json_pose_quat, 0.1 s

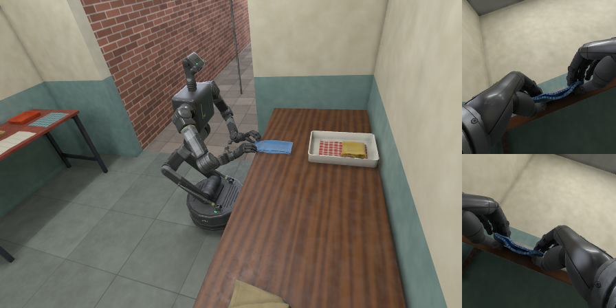R 416 -55 11, 86 40 -31, 34 0 94, 6, tips 16 37 124, 21 58 125, 4 57 126, -12 55 122, -28 57 109. L 415 39 10, 86 -40 -31, -34 0 -94, 6, tips 15 -36 125, 21 -57 126, 4 -57 126, -12 -56 122, -27 -58 109. Base. Camera 826 -1386 986, -33 75 -58, 94 31 -13
{"right": {"position": [0.416, -0.055, 0.011], "rotation": [0.277, 0.484, 0.650, 0.516], "gripper": 0.006, "thumb": [0.016, 0.037, 0.124], "index": [0.021, 0.058, 0.125], "middle": [0.004, 0.057, 0.126], "ring": [-0.012, 0.055, 0.122], "little": [-0.028, 0.057, 0.109]}, "left": {"position": [0.415, 0.039, 0.010], "rotation": [0.282, -0.483, 0.650, -0.514], "gripper": 0.006, "thumb": [0.015, -0.036, 0.125], "index": [0.021, -0.057, 0.126], "middle": [0.004, -0.057, 0.126], "ring": [-0.012, -0.056, 0.122], "little": [-0.027, -0.058, 0.109]}, "base": [0.000, 0.000, 0.000]}

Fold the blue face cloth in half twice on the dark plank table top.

{"right": {"gripper": 0.000, "thumb": [0.016, 0.050, 0.120], "index": [0.021, 0.051, 0.123], "middle": [0.004, 0.052, 0.124], "ring": [-0.012, 0.052, 0.122], "little": [-0.028, 0.054, 0.109]}, "left": {"gripper": 0.000, "thumb": [0.016, -0.049, 0.120], "index": [0.021, -0.051, 0.123], "middle": [0.004, -0.051, 0.124], "ring": [-0.012, -0.051, 0.122], "little": [-0.027, -0.053, 0.109]}}
